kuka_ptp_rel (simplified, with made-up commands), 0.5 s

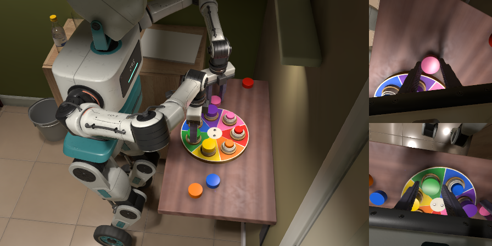R joints 115 21 -109 110 -71 73 -104, 377 -50 62, 0 0 -100, -11 99 0, 60. L joints 105 41 -108 111 98 -79 16, 420 162 25, 0 0 -100, 79 62 0, 48. Torso joints 355. Base. Camera 527 -854 1094, -14 62 -77, 97 22 0

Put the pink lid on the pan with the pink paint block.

R: PTP_REL {A1 3.07, A2 6.00, A3 1.35, A4 -2.58, A5 3.41, A6 5.41, A7 -7.92}
R: GRIP(67.1)
L: PTP_REL {A1 5.46, A2 -1.76, A3 3.82, A4 -3.56, A5 7.32, A6 -6.33, A7 14.77}
L: GRIP(39.0)
